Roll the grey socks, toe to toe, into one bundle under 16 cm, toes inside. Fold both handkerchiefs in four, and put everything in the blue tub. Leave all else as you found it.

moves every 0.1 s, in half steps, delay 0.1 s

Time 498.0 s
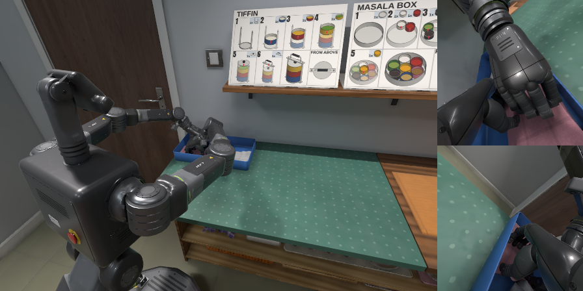C533 R455678495498600509404496526048t515515625i521578625m504578625r488579622l472581609e491622412 L459678514501600496402501517038t515480624i521427625m504427625r488426622l473424610e373611481

R501502497
hold
hold
Rt500505500i500495500m500495500r500495500l500495500 L502502496499500503500t500495500i500504500m500505500r500506500l500503500
R502502496 L505502497501500504500
R504502495i500495500r500495500l500495500 L507502496t500495500i500504500m500505500r500506500
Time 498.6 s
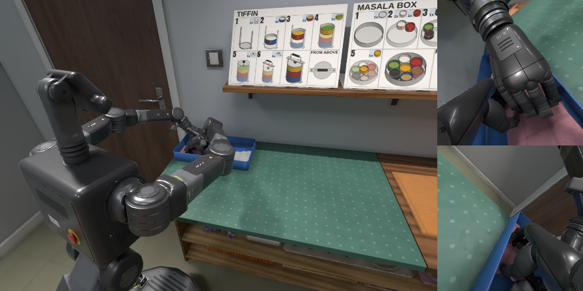C533 R456678495499600509404497526047t515516625i521577625m504577625r488578622l472580609e491622412 L458678514501600496402502517036t515479624i521428625m504428625r488427622l473425610e373612481

R505502497t501505500i500495500m500495500r500495500l500495500 L507502496t500495500i500504500m500505500r500506500l500503500
Ri500495500r500495500l500495500 L506502494t500495500i500504500m500505500r500506500l500504500
R502502496500500500500t501504500i500495500m500496500r500495500l500495500 L506502494t500495500i500504500m500505500r500506500
R504502495t500505500i500495500m500496500r500495500l500495500 L506502494t500495500i500504500m500505500r500506499l500505500
Rt500505500i500495500m500496500r500495500l500495500 L507502496t500495500i500504500m500505500r500506499l500505500
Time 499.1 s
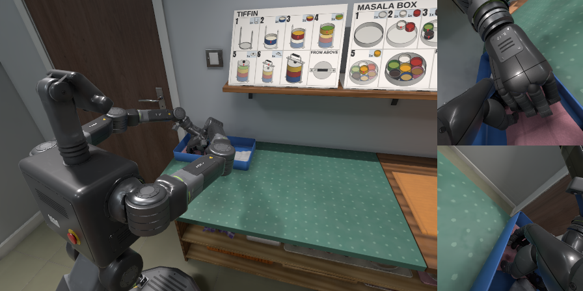C533 R456678495499600509404497526033t515521625i521569625m504570625r488569622l472571609e491622412 L460678514500600496401501517022t515473625i521434625m504436625r488437622l473430610e375612481

R504502495t501505500i500495500m500496500r500495500l500495500 L507502496t500495500i500505500m500505500r500506500l500506500
R502502496t501506500i500495500m500496500r500495500l500495500 L504502495t500494500i500505500m500505500l500506499
R505502497t501506500i500495500m500496500r500495500l500494500 L504502495t500494500i500505500m500505500r500505500l500506499
Rt501506500i500495500m500496500r500495500l500494500 L504502495t500493500i500505500m500505500r500505500l500506500
R504502495t500505500i500495500m500495500r500494500l500494500 L507502496t501493499i500505500m500505500r500505500
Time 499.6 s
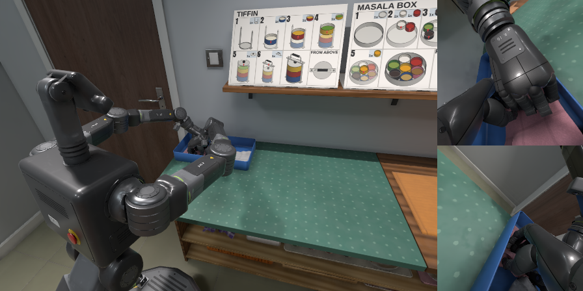C533 R457678495499600509404497526020t515528625i521562626m504564625r488561622l472563609e492622412 L461678513500600496401501517009t514467625i521441625m504444625r488445622l472439609e376612480

R504502495t500506500i500494500m500495500r500494500l500494500 Lt501492499i500505500m500505500r500505500l500505500
R504502495t500506500i500494500m500495500r500494500l500494500 L504504495t500492500i500506500m500506500r500504500l500506500
R505502497t500506499i500494499m500495500r500494500l501494500 Li500506499m500506499l500505500
Rt500507499i500493499m500495500r500494500l501494500 Lt500498499i500507498m500505499l500505500
Ri500494499m500495500r500494499 L499504498t501487496i500507498m501505498
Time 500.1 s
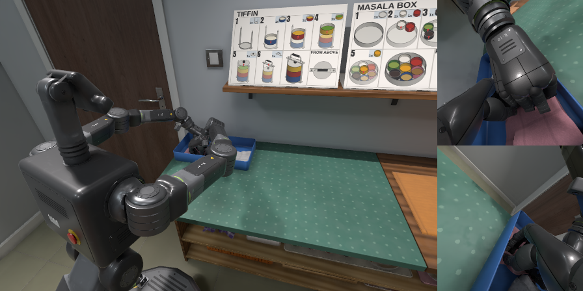C533 R458678494499600509404497526005t514535625i521555626m504556625r488553622l472553610e492622411 L462678513500600496401501517000t515462626i521447626m504449627r488452622l472447609e377612480

R501500497t501506500i500494499m500495500r500496499 Lt502477492i499511496m501508496
Rt501502499i500498499m500494499 L499502498t503470490i498514495m501509496
Rm500494499
Rt501510497i499494498m500498498
Rt502519495i499490497m500497498
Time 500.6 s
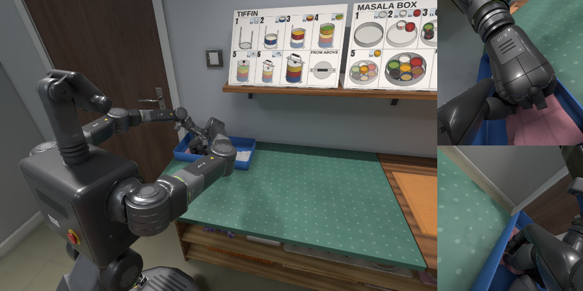C533 R458678494499600509404497526002t514535625i521553626m504551626r487548622l473549609e492622411 L463678513500600496401501517000t515460626i520449626m503450627r488453622l472450609e377612480

Rt503526491i499486495m501495497 Li500515494
Rt503525491
Lm501508495
Lt502474490
hold
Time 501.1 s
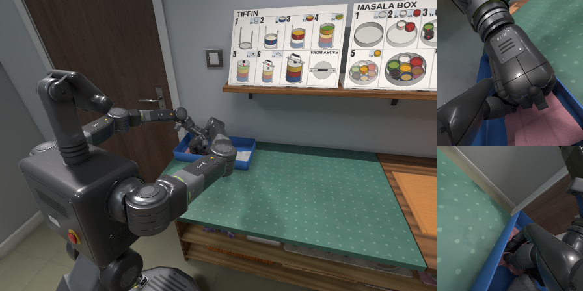C533 R458678494499600509404497526000t514537625i522551626m505553626r487548622l473549609e492622411 L463678513500600496402501517000t515457625i525451625m504456624r488453622l472451609e377612480

hold
Li494513495
hold
hold
Rm500492496
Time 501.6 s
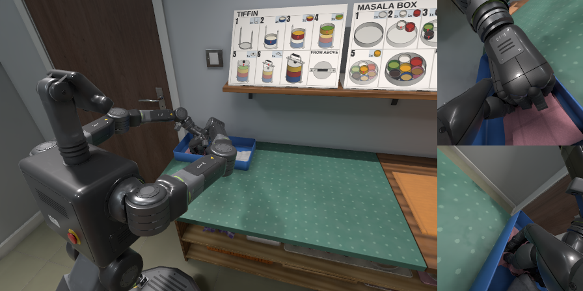C533 R458678494499600509404497526000t514537625i523551626m505553626r487548622l473549609e492622411 L463678513500600496402501517000t512455625i520448626m503455624r488453622l472451609e377612480

Lt505478491i501517493
hold
Rt503525490 L499502498
Li498517493
hold
hold
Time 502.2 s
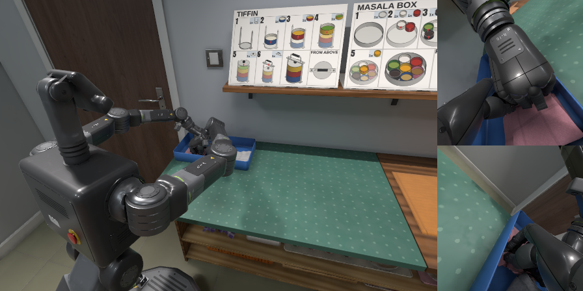C533 R458678494499600509404497526000t514537625i523551626m504553626r487548622l473549609e492622411 L463678513500600496401501517000t514454625i522447626m504455624r488453622l472451609e377612480

hold
R499490496502500506500e504496499 L496490498496500498500
R499480496502500511500 L494478499494500494500
R498470497502500511500 L490468499493500493500
R492468498500500507500i497487495 L488466501496500493500
R488468501501500504500 L485468503498500494500
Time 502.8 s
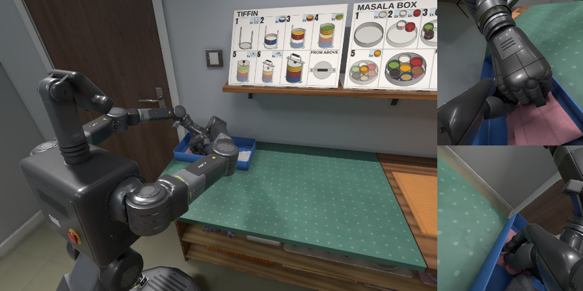C533 R458674494494599510404491526000t514538625i523551626m504553626r487548622l473549609e494621410 L461674513504600492402505517000t515454625i524447626m503455624r488453622l472451609e375611481

R486470500 L486470500498500494500
R486470500 L485470503498500494500
R488472501i499487495 L487472502
R493480500 L491480501501500497500
hold
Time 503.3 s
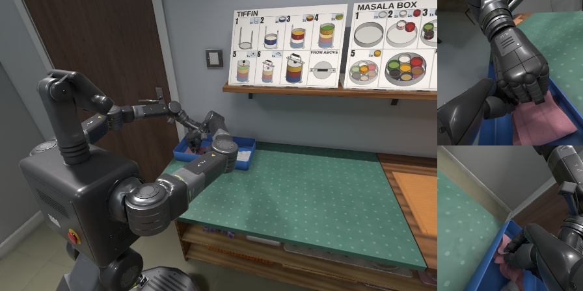C533 R455668495492599510404490526000t513537625i520551626m504553626r487548622l473549609e493619411 L458668514508599492402509517000t515453625i524447626m503455624r488453622l472451609e369609482

hold
hold
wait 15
L498490504499498498500
L497484509497496495500t502489495i497509496m500497500r499494501l499495501
L494480513497496492500t501509500i497493500m499483503r499485501l498484501
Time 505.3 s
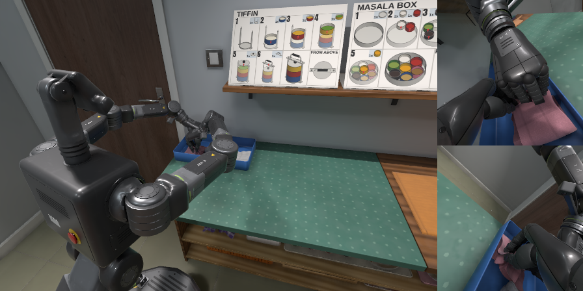C533 R455667495492599510404490526000t513537625i520551626m504553626r487548622l473549609e493618411 L458667514509599492402510517000t515453625i524447626m503455624r488453622l472451609e368608482

L496482515498496494500t500526500i498482500m500471503r499476500l500477500
L495480518498496494500t501525500i499481498m499477501r500482500l501483500
L496480512497496492500t500521500i499485499m501486499r501491499l501491499
L494482513499494491500t500509500r501494499l501494499
L494484513498494489500t500503500i499499500l501495499
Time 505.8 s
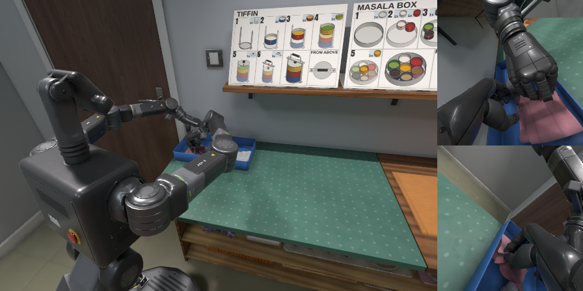C533 R455667495492599510404490526000t513537625i520551626m504553626r487547622l473549609e493618411 L457663518515598489402516513035t515478624i522427625m503428626r487429622l472428610e367609482

L493484514498494489500
L491486516498494489500
L493486514499492491500
L493486512496492491500
L493486512496494491500
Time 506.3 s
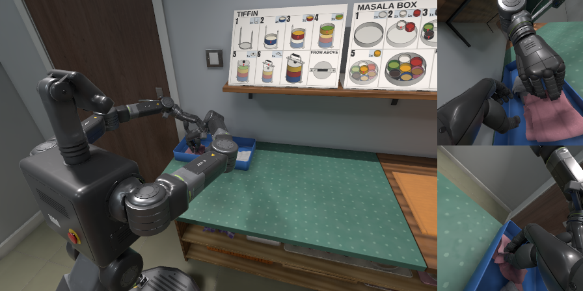C533 R454667495492599510404490526000t513537625i520551626m504553626r487547622l473549609e493618411 L456660523523597489403524508040t515481624i521426625m504426626r488425622l472423609e363610483

L495488511499496491500
L497490507
hold
hold
hold
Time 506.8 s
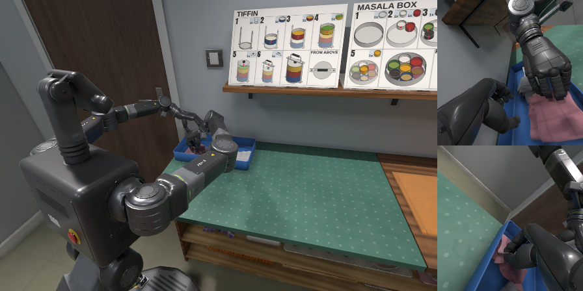C533 R454667495492599510404490526000t513537625i520551626m504553626r487547622l473549609e493618411 L455658525529595489405530504040t515481624i521426625m504426626r488425621l472423609e361611483

hold
hold
L501496494
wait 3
L505512489503504512500t500499500i500501500m500501500r500501500l500501500
L509528482509510525500
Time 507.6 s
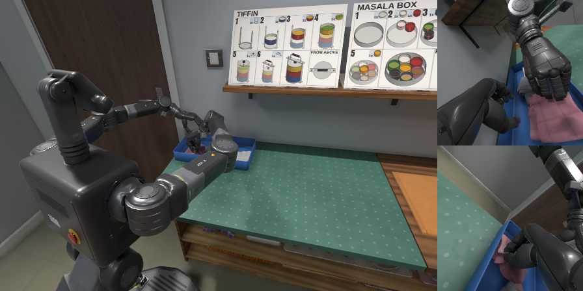C533 R454667495492599510404490526000t513537625i520551626m504553626r487547622l473549609e493618411 L455658525529595489405529504040t515481624i521426625m504426626r488425622l472423609e361611483

L513536477514512532500
L511536481514512532500
L509538482512510528500
L507538486509508521500
L504542488506506513500
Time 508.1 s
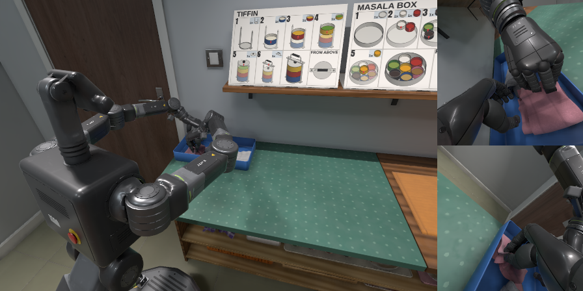C533 R455667495492599510404490526000t513537625i520551626m504553626r487547622l473549609e493618411 L457667521504600496401505515038t515480624i521427625m504427626r488426621l472424609e371608482

L502542489
L502538492502500503500
L501532494501500502500
L499518496
hold
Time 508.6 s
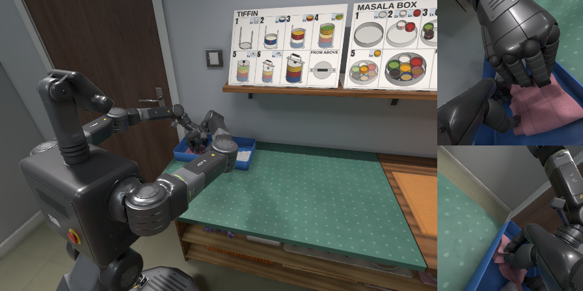C533 R454667495492599510404490526000t513537625i520551626m504553626r487547622l473549609e493618411 L457677520499600498401500517038t515480624i521427625m504427626r488426621l472424609e375612480

hold
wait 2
L499498496499500498500t500495500i500505500m500506500r500505500l500506500
L499500496499500496500
L498500494i500505500m500506500r500505500l500505500
Lt499496500i500505500m500506500r500505500l500505500
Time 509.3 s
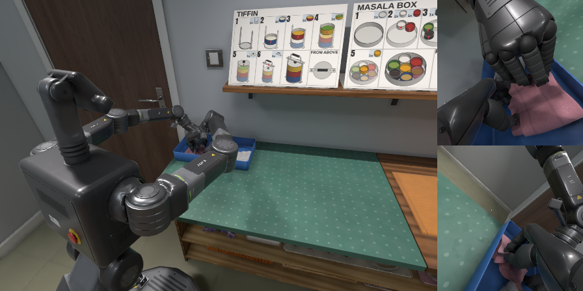C533 R455667495492599510404490526000t513537625i520551626m504553626r487547622l473549609e493618411 L457678520501600498401502517029t516476624i521431625m504432626r488431621l472429609e375613480

L498496494t499496500i500505500m500506500r500505500l500505500
Lt500496500i500505500m500506500r500505500l500505500
Lt500496500i500506500m500506500r500505500l500505500
L499498496t500496500i500506500m500506500r500505500l500505500
Lt500495500i500506500m500506500r500505500l500505500
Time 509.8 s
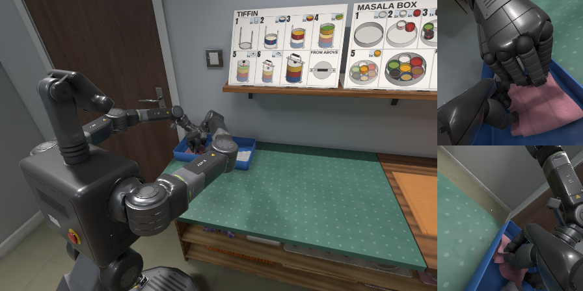C533 R455667495492599510404490526000t513537625i520551626m504553626r487547622l473549609e493618411 L457678519501600498401502517015t515470624i521439626m504441626r488438622l472437609e374613481

Lt500495500i500506500m500506500r500505500l500505500
Lt500495500i500506500m500506500r500505500l500505500
Lt500495500i500506500m500506500r500505500l501505500
Lt500495500i500507499m500506499r500505500l501505500
Lt500495500i500507498r500505500l500505500
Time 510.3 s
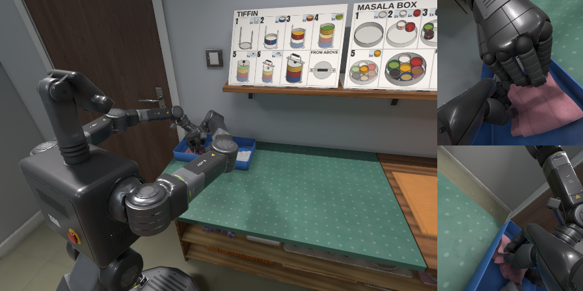C533 R455667495492599510404490526000t513537625i520551626m504553626r487547622l473549609e493618411 L457678519501600498401502517001t515464625i521447626m504449626r488445622l472444609e374613481

Lt500494499r500505500l500505500
Lt500493499i500502499r500505500l500504500
Lt501491497i499505498m501503498
Lt502486495i499508497m501505498
Lt502482493i498511496m501506497
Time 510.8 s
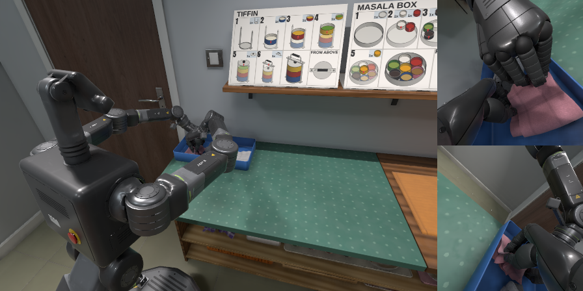C533 R455667495492599510404490526000t513537625i520551626m504553626r487547622l473549609e493618411 L457678519501600498401502517000t515462625i522449626m504451626r488453622l472451609e374613481

hold
Lt502483494
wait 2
R492492498501500502500t504524491 L494488499501496504500t503481493i499511496m501506497
R484484501502502503500i499488495 L489478502501492509500t503480493
R479480504503502505500t504523491 L486470504502492513500
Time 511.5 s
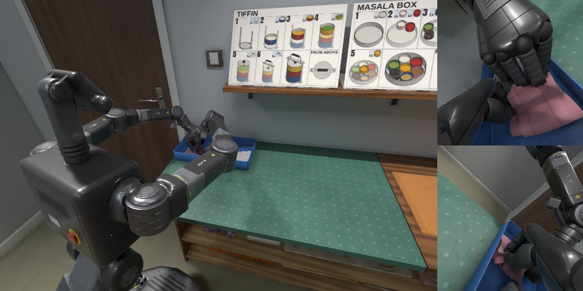C533 R454667495492599510404490526000t513537625i520551626m504553626r487547622l473549609e493618411 L457677519501600498401501516000t514462625i521450626m504452626r488453622l472451609e373612481

R479480504502502506500 L485470503502492513500
R478484503502502506500t504523492 L487474502500494514500
R478486503 L485478503502494513500
R474488505503500505500 L485482503502496513500
R474488508502500506500 L484486501502498513500
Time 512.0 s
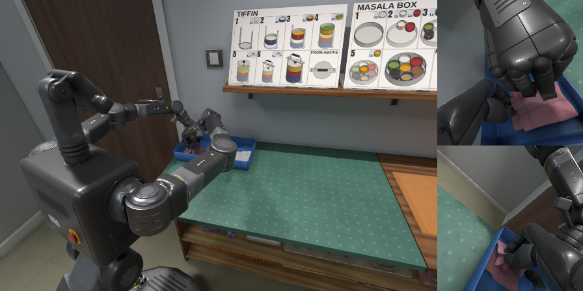C533 R449664497488599512405485527000t513537625i519550625m504553626r487547622l473549609e492618412 L453672521490599498401490510000t514461625i521450626m505452626r488453622l472451609e374606481

R473492506502500506500e485498510 L484490501502500513500
R472492504502500506500 L485492503502500513500
R472494504503500505500 L485494503502500513500
R474496505502502506500 L485496503502500513500
R476504504503500508500 L484500501502500513500
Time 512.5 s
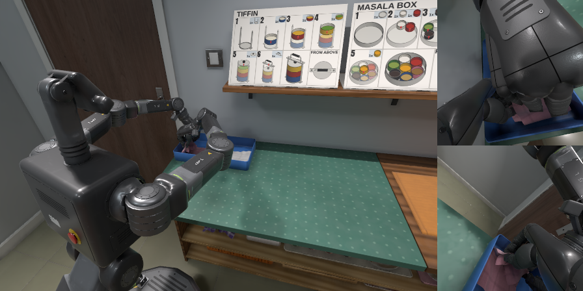C533 R442662499483598513406480527000t513537625i519550625m504553626r487547622l473549609e489618414 L449670522479598499403479509000t514461625i521449626m505452626r488453622l472451609e376603481

R478510503504500509500i501490496 L486506500502500513500
R481516503505500511500 L488510501502500513500
R485518503503500512500 L491512501502500511500
R491512501i499490496 L494508499
Li499512495
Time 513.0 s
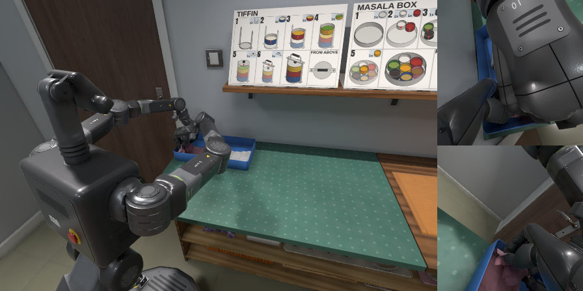C533 R436665501476596515408472527000t513537625i521549625m504553626r487547622l473549609e486623415 L445672523469595500405469509000t514461625i521449626m505452626r488453622l472451609e379603479

hold
hold
hold
R513498491509502492500 L507492493495500489500
R525498483517502482500 L517488489490498478500
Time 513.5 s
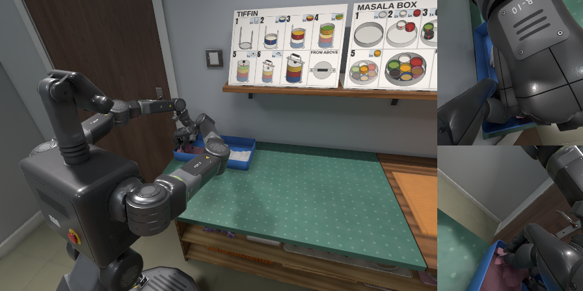C533 R436666501474595516408471526000t513537625i521549625m504553626r487547622l473549609e486623415 L445672523468595500406468509000t514461625i521449626m505452626r488453622l472451609e379603479

R532500479522502476500 L520490487487498470500
R527502480522502476500e548484471 L520496487487498470500
R526508481521500477500e540486473 L518502488486498468500
R522510483518500481500e533488478 L516504492489498469500
R514508488511498488500 L510504493494500480500
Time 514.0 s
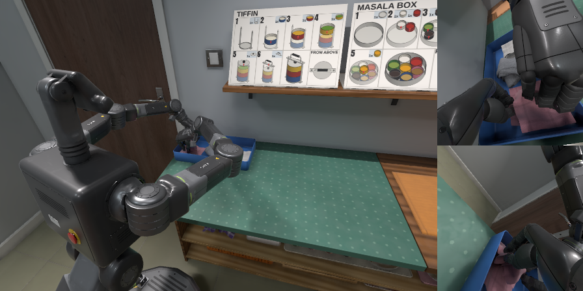C533 R443667498493594533404485524000t513537625i521549625m504553626r487547622l473549609e497621408 L451672520492599490401493509000t514461625i521449626m505452626r488453622l472451609e373607481

hold
L502496496499500498500
R501498497500500500500
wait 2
Lt503485494i499508497m499503498r499497501l499497501
Lt502502499i500493501m499488501r499489501l497488502
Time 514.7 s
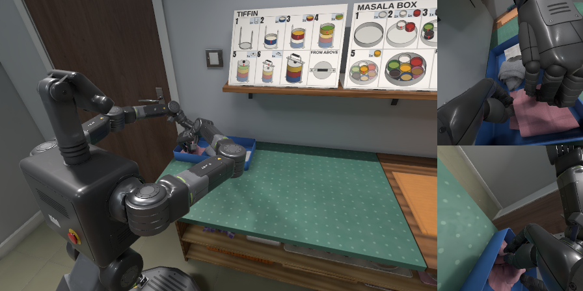C533 R445668497497593536403488523000t513537625i521549625m504553626r487547622l473549609e500620406 L452672520499599488400500509000t514461625i521449626m505452626r488453622l472451609e371610482

Lt501520500i500476501m499475501r498472501l498475502
Lt501527500i500473500m500473500r500473500l501470499
Lt500524500i500481499m501483499r501482499l503478498
Li500488498m501488498r502489499
Li500494499m500493499r501493499l501496499
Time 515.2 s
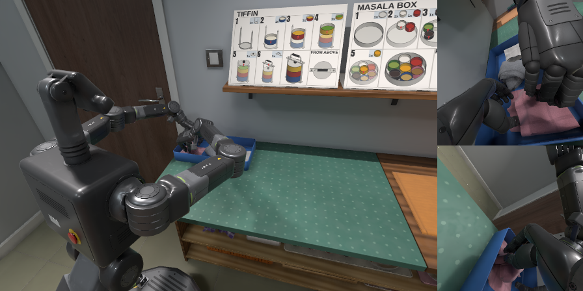C533 R445668497497593536403488523000t513537625i521549625m504553626r487547622l473549609e500620406 L452672520499599488400500509040t515481625i521426626m504427626r486426623l471423611e371610482

Lt500501500
hold
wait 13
L500498493499500503500
L502500484498500508500
L502502477497500509500
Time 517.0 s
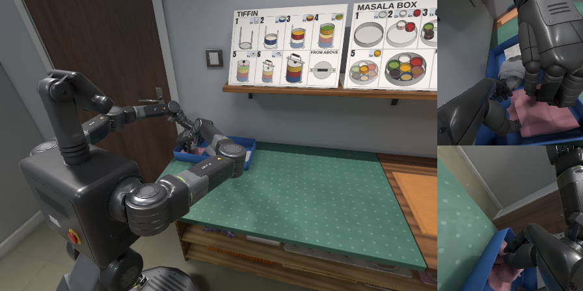C533 R445668497497593536403488523000t513537625i521550625m504553626r487547622l473549609e500620406 L452672520498599487400499509055t515488624i521418625m504418625r488417622l472416609e371610482

L501502476
L495502477497500502500
L492502477
L492502477497500499500
L493502478497500499500
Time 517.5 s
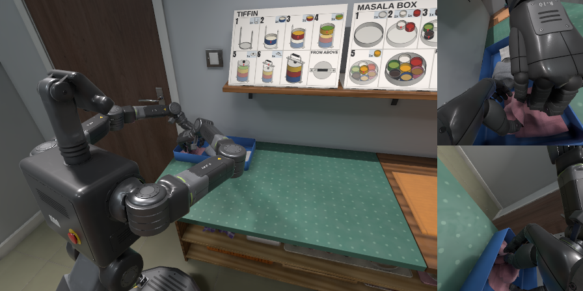C533 R445668497497593536403488523000t513537625i521550625m504553626r487547622l473549609e500620406 L451674515494599485401495509055t515488624i521418625m504418625r488417622l472416609e370609482

L495502482
hold
hold
hold
hold
hold
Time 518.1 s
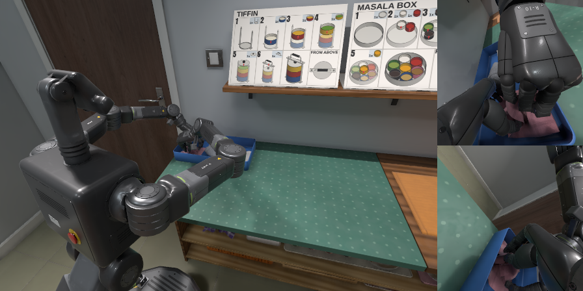C533 R445668497497593536403488523000t513537625i521550625m504553626r487547622l473549609e500620406 L450674512494598483401495509055t515488624i521418625m504418625r488417622l472416609e367609482

R498498497503498498500 L501494509499500498500
R499498498506496498500 L504490521498500497500
R501498497508496497500 L507488529495500496500
R501498497506496498500 L508486526
R501496497504496499500 L504480514496498508500
L501474502498498516500
